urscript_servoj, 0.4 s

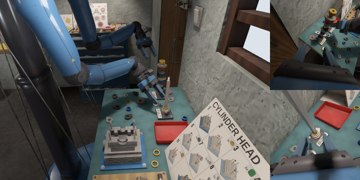R joints -47 8 77 -47 -82 -82, 483 -23 87, 58 -44 -69, -67 -73 -10, 52. L joints 37 2 103 52 -103 98, 464 289 198, 41 -65 -64, -85 -53 0, 58. Torso joints 836. Base. Camera 365 -721 589, -1 84 -54, 100 -1 -2
servoj([-0.8137, 0.1349, 1.3451, -0.8174, -1.4266, -1.4385]) # right
rq_move(114) # right
servoj([0.6395, 0.0303, 1.7897, 0.9005, -1.7900, 1.7156]) # left
rq_move(99) # left
set_torso([0.836])
set_base([0.000, 0.000, 0.0000])

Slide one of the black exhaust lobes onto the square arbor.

servoj([-0.7925, 0.1337, 1.4424, -0.5807, -1.4727, -1.0708]) # right
servoj([0.6402, 0.0296, 1.7909, 0.9007, -1.7904, 1.7155]) # left
set_base([0.000, 0.000, -0.0001])
